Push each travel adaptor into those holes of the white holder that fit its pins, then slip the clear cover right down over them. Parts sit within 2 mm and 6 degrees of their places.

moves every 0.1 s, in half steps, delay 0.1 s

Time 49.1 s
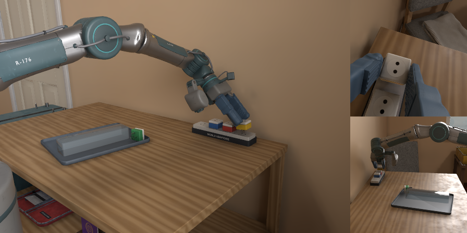C516 R547569484552571453434499425038e444497453

R437490486535550505500
R435512480537556506500
R436524479537560507500
R434522482535562508500
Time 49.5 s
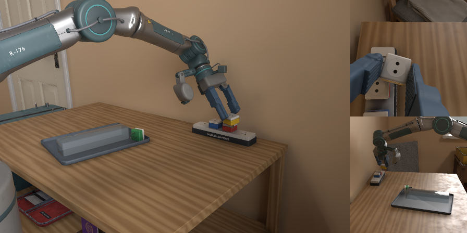C516 R535566483537582457414512450037e442486450

R434516488531564508500
R432514491528564510500
R432512495525564510500
R432508497521566511500
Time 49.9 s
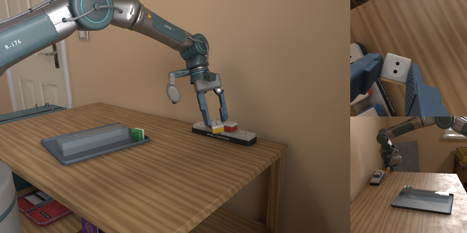C516 R523570481517592464402514490037e442480446

R430504499519566513500
R431502501517566515500
R434500504516566516500
R437496507513568518500
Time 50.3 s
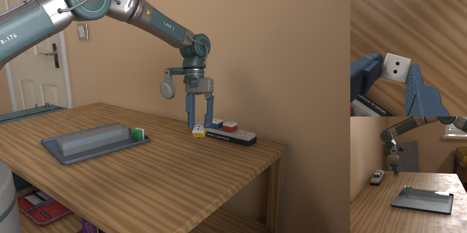C516 R510572481495597475407505537037e442474442

R438494510510568520500
R439492511508566519500
R440488514505566521500
R443486517502566524500
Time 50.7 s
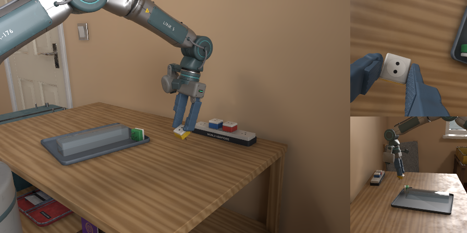C516 R495572483473596492441489580037e442470438

R446484518501564526500
R452482517500564526500
R453480518498562529500
R456478521497562532500
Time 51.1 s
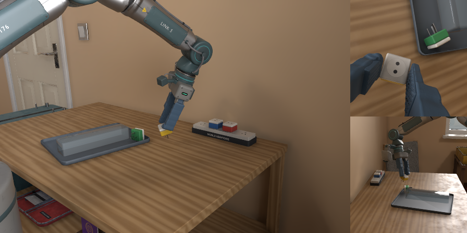C516 R484569487457590510486483598037e441466434

R459478522495560534500
R463476521492560535500
R467478520492556534500
R474484519494550533500
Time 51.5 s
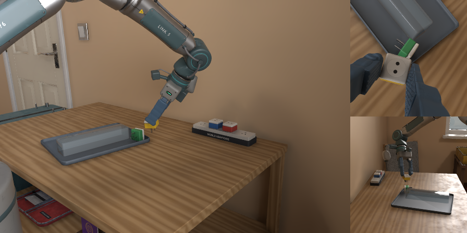C516 R476565492446579528533489594037e442464431

R483502512496532521500
R493520504499514510500
R496518501
hold
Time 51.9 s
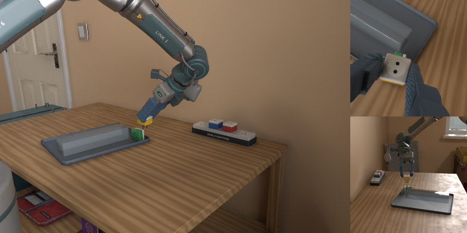C516 R473566494442571540557500582037e443465429

R497498499
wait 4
R497498499
hold
hold
R499498498
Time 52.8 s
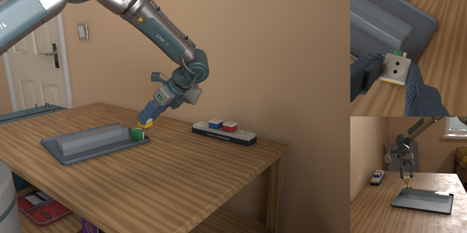C516 R473567495442571540557500582037e443465430

hold
R500486500501498497490
R502464499501494494490
R514456496504482485490
R531468492509466470500
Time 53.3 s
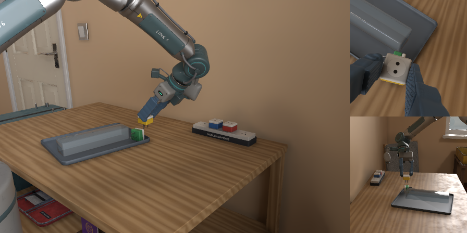C516 R474563494443572539554498584037e442464429

R544480493515452462500
R548486494514446458500
R548486491511444461500
R549486490509444462500
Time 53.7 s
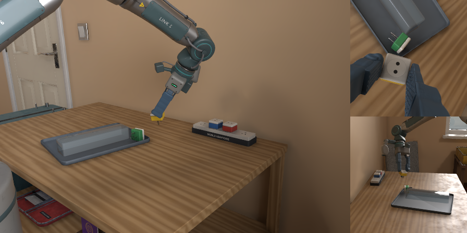C516 R482560493450582529524481595037e441463430

R549488492509442463500
R550490491507442464500
R552490490502440466500
R552490490500440467500
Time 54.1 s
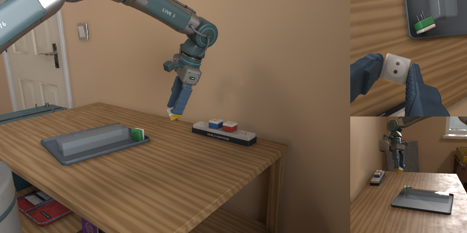C516 R494558491466593515472475592037e441464432

R552490491498438470500
R551490492496438471500
R553492492491438473500
R555494491489438475500
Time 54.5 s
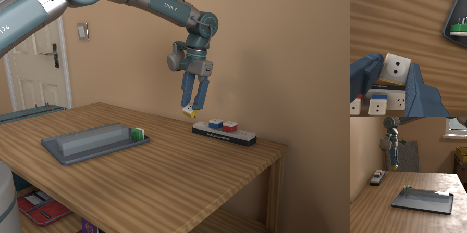C516 R506556489483598502430486570037e441467436

R554496491487436477500
R555496490485436479500
R553496490481436481500
R556498490478436482500
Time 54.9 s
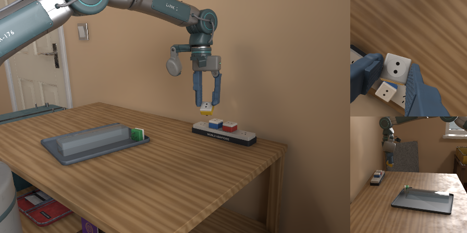C516 R516556488498599489407502536037e442472440

R555500489476438485500
R555500490472438487500
R556502490470438488500
R556502491469440490500
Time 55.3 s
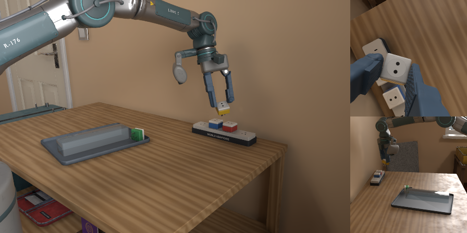C516 R530556486518595475402515484037e443479444

R556504491465442491500
R557506491462442493500
R555514491461446494500
R551522490462450497500
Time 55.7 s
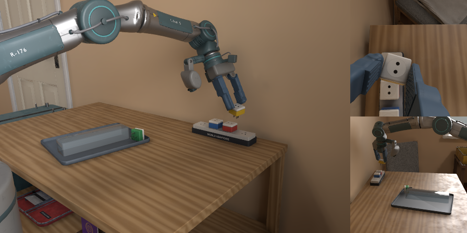C516 R543558484536586463419509442037e445489448

R538532494470464497500
R517534497486482497500
R500526497
R495510497
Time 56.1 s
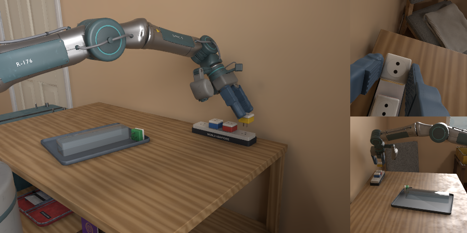C516 R550565483545579458434498425037e447499451

R495500497500500500500
hold
R496498498
hold
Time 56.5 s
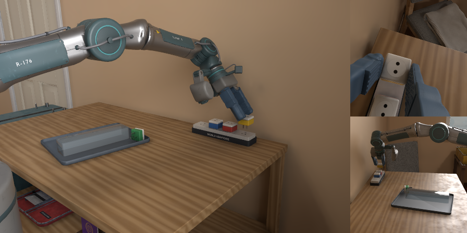C516 R550566483545579458434498425037e447499451

hold
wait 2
R495496497
hold
R495494497
